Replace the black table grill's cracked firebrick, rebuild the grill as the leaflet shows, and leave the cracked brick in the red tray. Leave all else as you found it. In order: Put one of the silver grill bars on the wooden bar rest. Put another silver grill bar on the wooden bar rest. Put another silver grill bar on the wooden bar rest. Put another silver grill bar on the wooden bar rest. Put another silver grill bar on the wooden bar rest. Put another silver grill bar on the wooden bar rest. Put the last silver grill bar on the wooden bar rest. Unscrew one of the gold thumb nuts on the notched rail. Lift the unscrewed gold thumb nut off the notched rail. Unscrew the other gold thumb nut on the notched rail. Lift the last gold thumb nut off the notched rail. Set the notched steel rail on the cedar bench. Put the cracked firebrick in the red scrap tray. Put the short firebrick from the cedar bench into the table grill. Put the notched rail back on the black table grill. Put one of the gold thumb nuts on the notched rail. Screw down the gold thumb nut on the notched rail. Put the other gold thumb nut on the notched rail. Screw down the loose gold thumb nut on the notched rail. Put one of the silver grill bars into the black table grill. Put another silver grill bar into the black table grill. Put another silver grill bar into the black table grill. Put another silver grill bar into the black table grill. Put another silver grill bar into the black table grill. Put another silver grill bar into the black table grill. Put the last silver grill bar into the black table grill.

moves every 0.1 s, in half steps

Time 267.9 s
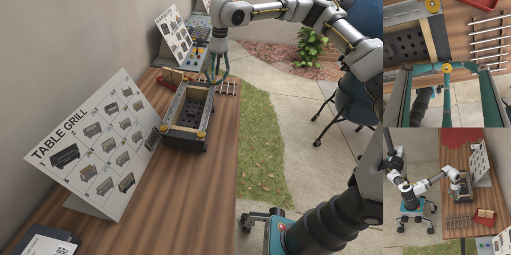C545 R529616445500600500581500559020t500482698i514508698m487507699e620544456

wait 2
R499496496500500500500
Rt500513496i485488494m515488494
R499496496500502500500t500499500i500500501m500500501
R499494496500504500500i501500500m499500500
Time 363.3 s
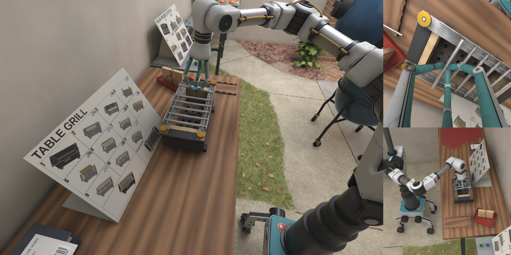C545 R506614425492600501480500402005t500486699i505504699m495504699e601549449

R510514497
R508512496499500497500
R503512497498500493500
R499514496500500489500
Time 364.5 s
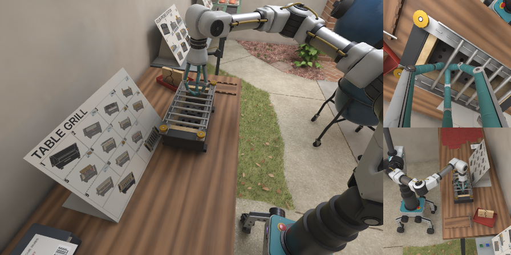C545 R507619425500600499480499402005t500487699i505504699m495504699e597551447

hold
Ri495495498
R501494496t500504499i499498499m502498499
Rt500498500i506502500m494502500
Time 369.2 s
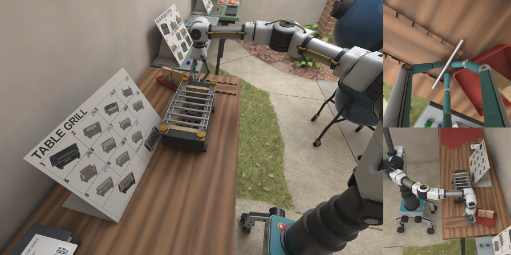C545 R512646491500600500402501521026t500481700i516510699m483510700e594565447

hold
hold
Rt500503500i498499500m503498500
Rt500505500i496498500m505497500
Rt500505500i497498500
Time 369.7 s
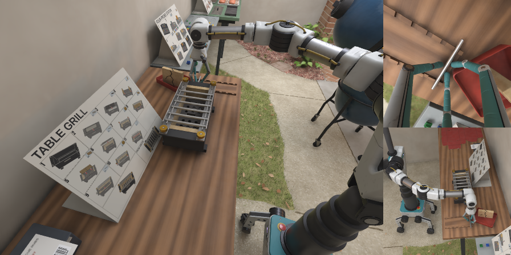C545 R512646491500600500402500521022t500483700i515509699m485509700e594565447

Rt500505500i497497500m505497500
Rt500505500i497497500m505497500
Rt500501500i496498501m505497500
Ri496498500m505496499
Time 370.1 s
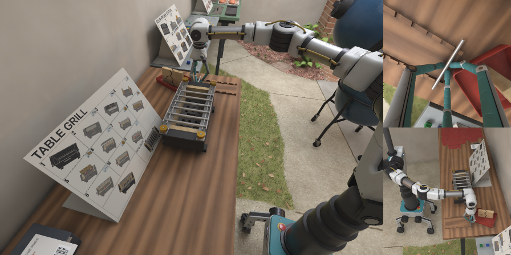C545 R512646491500600500402500521012t500487700i511507700m491506700e594565447

Rt500500499i495497499m506496499
Ri495496499m505496499
Ri495497500m505496500
Ri496497500
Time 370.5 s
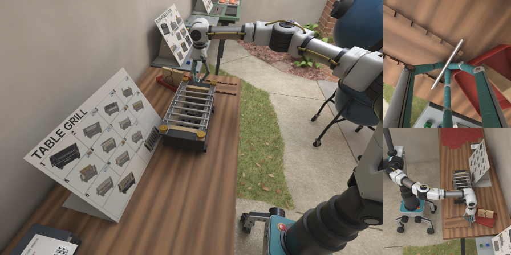C545 R512646491500600500402500521008t500485700i507505700m494505700e594565447

Ri498498499m502497499
Rt500506498i494495496m507494496
Rt500507498i493495496m508494496
Rt500507498i493495497m508494496
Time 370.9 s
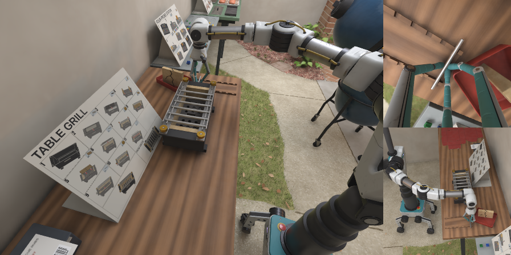C545 R512646491500600500402500521005t500485700i506504699m496504700e594565447

hold
hold
R504478495
R504456495
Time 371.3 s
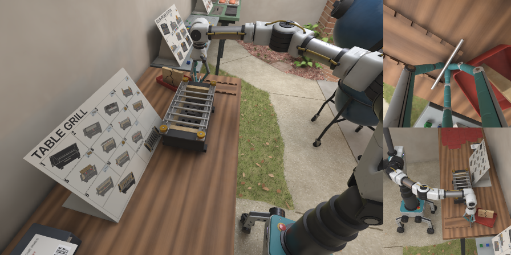C545 R512646491500600500402500521005t500486700i506504699m496504700e594565447

R503428497
R502404494500498500500
R501378485500486500500
R500360470501470498500e494440487
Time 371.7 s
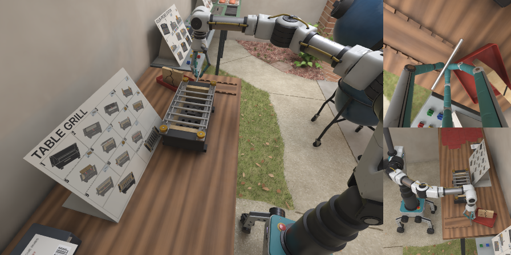C545 R512632491500600500402500519005t500486700i506504699m496504700e594559447

R500368445503446499500e510438495
R501392420504424499500
R500420398504408499500
R499440385504402501500
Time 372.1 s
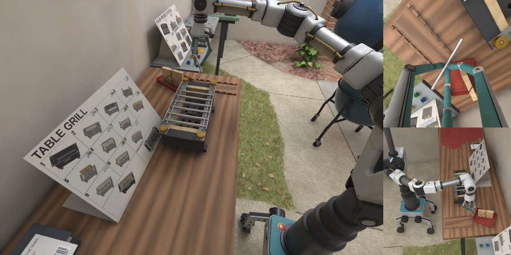C545 R511614482500600502401500487005t500486700i506504699m496504700e599550448

R497462378504400501500
R496478373503400503500e525492513
R497488372503400503500e522492510
R498492370502402505500
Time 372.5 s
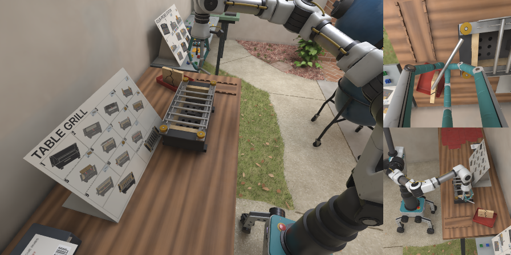C545 R510608460496600504430500429005t500486700i506504699m496504700e605547451

R498500370501406504500
R495506377501414504500
R497514401499438502500
R500524430499464502500
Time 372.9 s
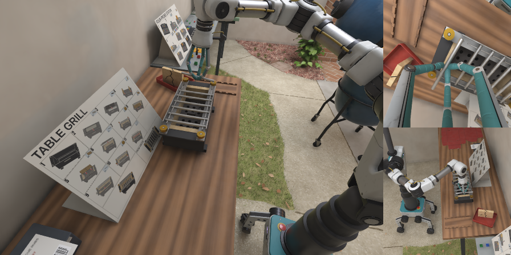C545 R509609439492600502474500404005t500486700i506504699m496504700e605548451

R501522460
R500514481
R501502492
hold
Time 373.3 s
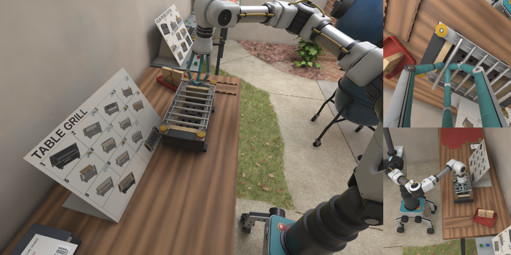C545 R509612435492600501480500402005t500486700i506504699m496504700e605550451

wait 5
R501498498
hold
hold
R501506498500502500500
R503514499499504502500e503504503
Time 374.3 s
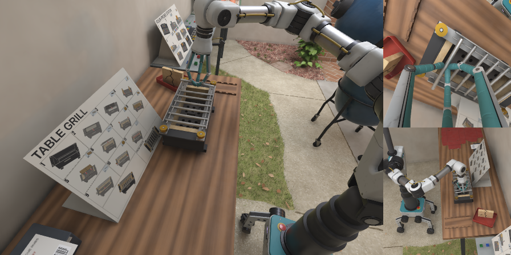C545 R508613435492600501479499402005t500486700i506504699m496504700e604550451

R505518498
R510512497
R508512496501502498500
R503512497500502494500
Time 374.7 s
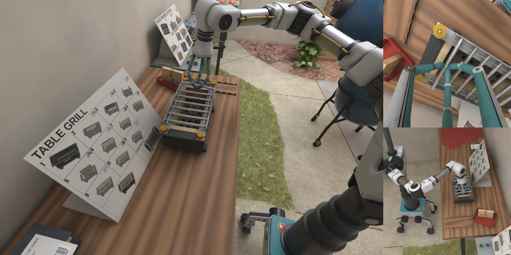C545 R509616435491600501478499403005t500486700i506504699m496504700e606550452

R499514497500500489500
R499510497498500489500
R499506497497500490500
R499504497498500493500
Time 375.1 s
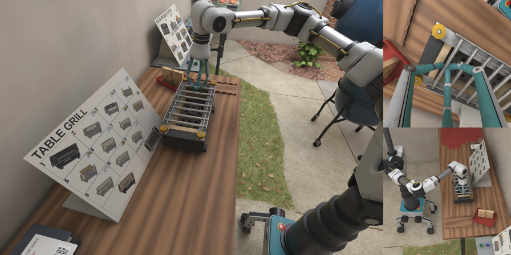C545 R509619435498600500477499403005t500486700i505504699m496504700e602551450

hold
hold
R501500496501500498500
hold
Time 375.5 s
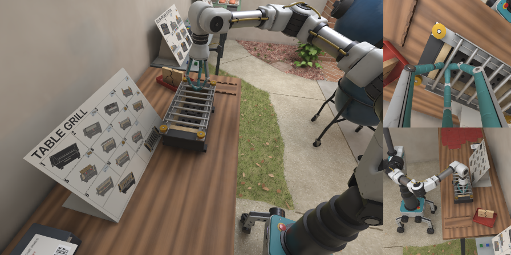C545 R509619435499600500477500403005t500486700i506504699m496504700e601551450

hold
hold
R501498498t500505498i495496497m506495497
Rt500501499i501500499m498500498
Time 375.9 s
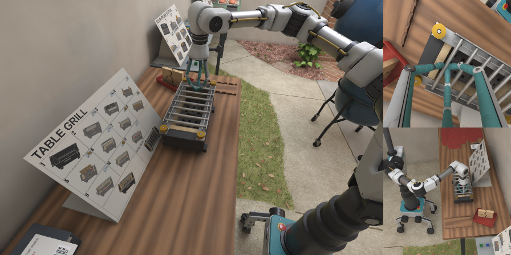C545 R509619435500600500477500403005t500486699i506504699m496504700e600551449

Rt500497500i508504500m491504500
Rt500495500i511505500m488505500
Rt500495501i511505501m489505501
Ri504502500m495503500
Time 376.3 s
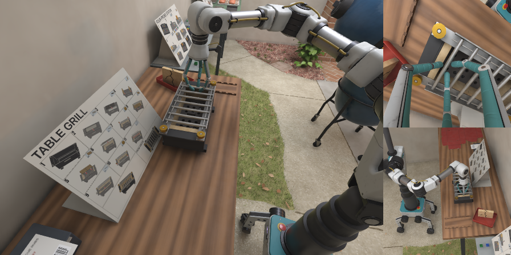C545 R509619435500600500477500403025t500482699i517510699m483510700e600551449

Rt500498501m499501500
Ri499500500
R503486499t500492500i505503500m495502500
R503468499t500484500i510506500m490505500
R503446492t500483499i514508500m487508500
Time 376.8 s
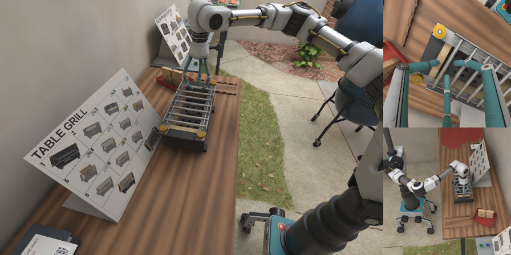C545 R509617435500600500477500403039t500472700i522513699m478512700e600550449

R504426482t500486500i514508500m486509500e495472490
R507422462t500487500i514508500m485509500e494466487
R511428438t500487500i513508500m486508500e493462485
R515438416i509505500
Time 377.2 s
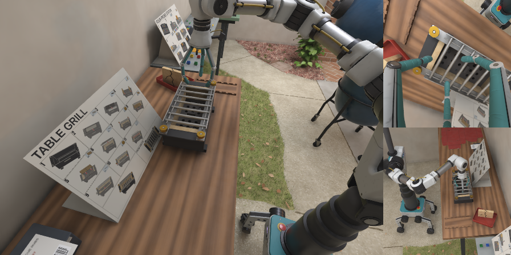C545 R510606430500600500477500403081t500452699i540523699m460524700e600545447

R517446404
R517452400
R517454398
R519456399e485470478
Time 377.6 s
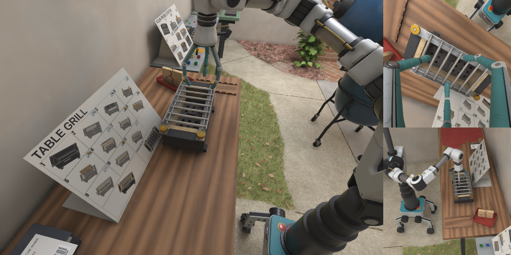C545 R513597412500600500477500403089t500449699i544525699m456526700e598540444

R519454399
R516458406
R514464418
R511474440
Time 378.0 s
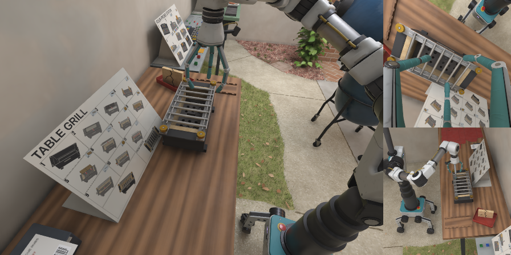C545 R515591398500600500477500403089t500449699i544525699m456526700e595534440

R506482464
hold
hold
hold
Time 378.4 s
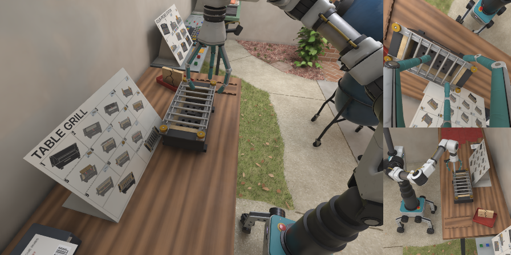C545 R516589394500600500477500403089t500449699i544525699m456526700e594533439

hold
hold
hold
hold
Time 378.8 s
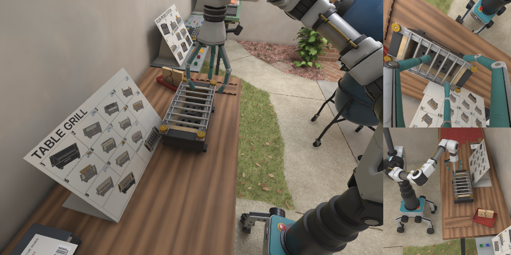C545 R516589394500600500477500403089t500449699i544525699m456526700e594533439

hold
hold
hold
hold
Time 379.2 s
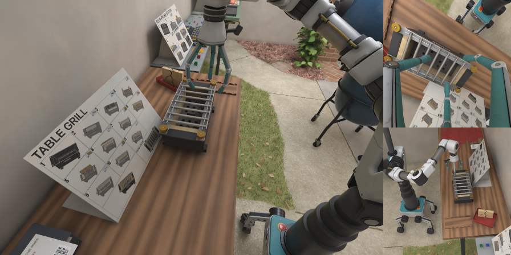C545 R516589394500600500477500403089t500449699i544525699m456526700e594533439

done
